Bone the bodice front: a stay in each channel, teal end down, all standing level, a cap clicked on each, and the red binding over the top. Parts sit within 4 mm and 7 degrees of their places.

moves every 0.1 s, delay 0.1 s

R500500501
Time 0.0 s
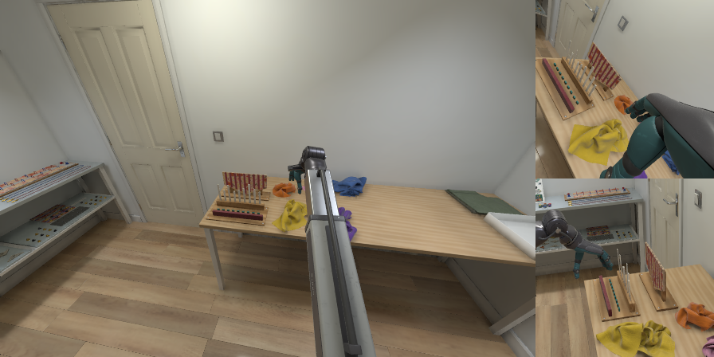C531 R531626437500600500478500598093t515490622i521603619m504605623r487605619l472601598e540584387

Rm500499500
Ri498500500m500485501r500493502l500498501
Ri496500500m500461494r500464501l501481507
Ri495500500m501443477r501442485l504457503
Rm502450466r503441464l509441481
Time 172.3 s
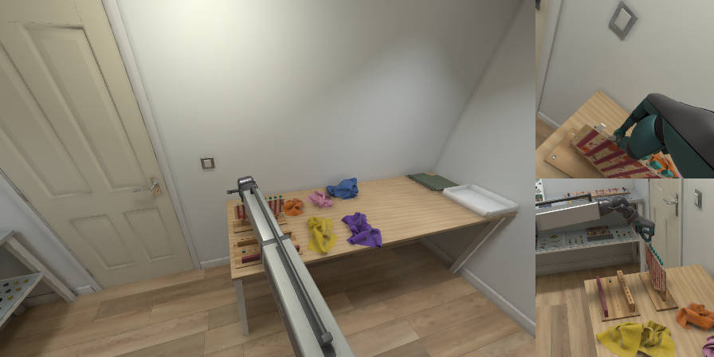C530 R463664465499600508478493597000t515542622i516558621m507533570r492529564l483531556e483617412

hold
hold
R501504500t504522489i504478492m500500501r499500499l501500502
R501508500t506533480i507467484
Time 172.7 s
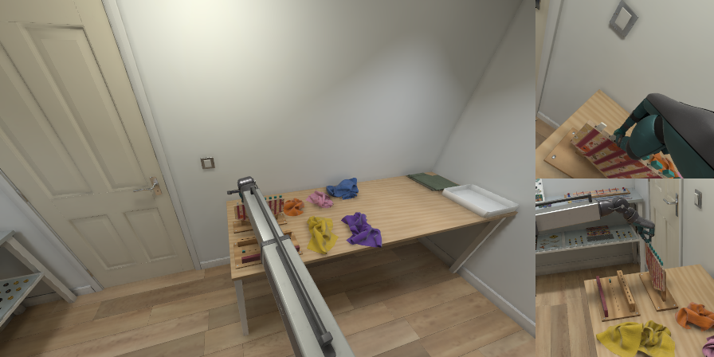C530 R464665465499600508478493597000t515542622i516558621m507533571r492529564l483531557e483617412

R500510500t506534479i507466482l501500501
R500509501t506536478i507465481m500500499
R501508501
Rt507535479
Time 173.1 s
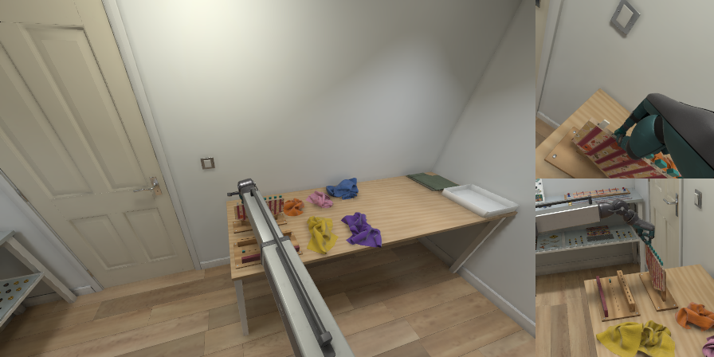C530 R463667466499600508478492597000t515543621i517558621m507533571r492529564l483531557e483619412

R500507501
hold
R500506501t505527486i505472488l501500500
R501502501500500500500t502510496i502490497r500500499l501500500
R501499501t500499500i500499500r500500501l500500501
R501499501i500499500r500500501l500500501
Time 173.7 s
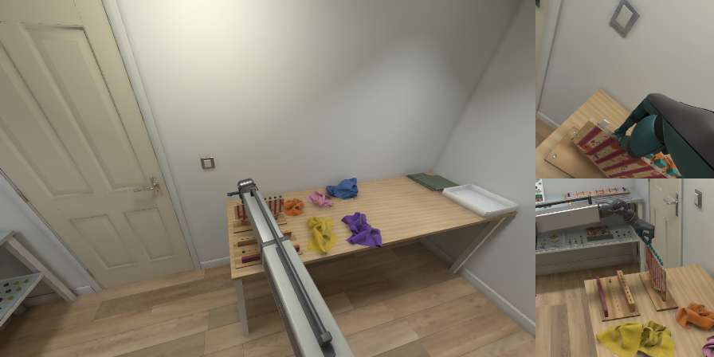C530 R464667466499600508478492597000t515542622i517560622m507533571r492529565l483531557e483619412

R501499500t500499500i499500500r500500499
Rr500500499
Rt500498499i500502500
Rt500491500i499507501m500500504r500500503l500500503
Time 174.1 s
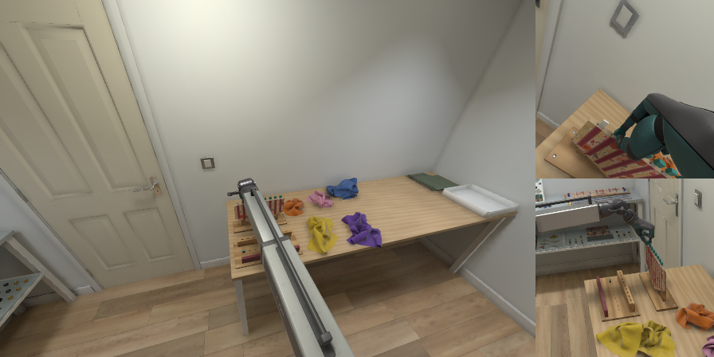C530 R464666465499600508478492597000t515540622i516561622m507533570r492529565l483531557e483618411

R500498500t500485500i499511501m500501506r499501506l500499506
R500489498t500488500m500502511l500501508
R501480493t500499500i500498500m500502507l500501505
R503482477i500494499m500502505r500501503
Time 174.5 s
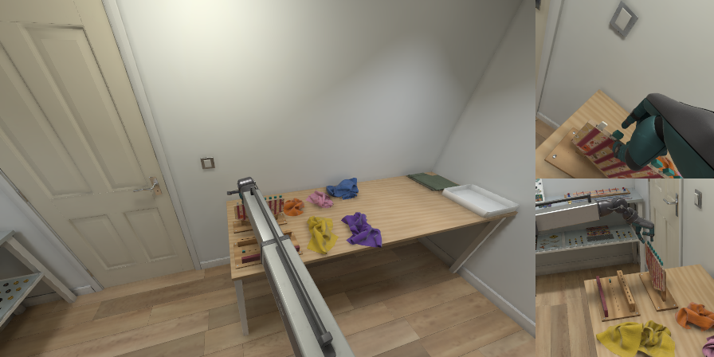C530 R464663464499600508478492597010t514527622i515571623m507534579r491530571l482531563e483617411

R505491461499499500500i500494499m500501503r500501503l500501502
R505504455499498500500m500501505r500501503l500501502
R505516455i500499500r500501503l500501502
R504527459r500501503l500501505
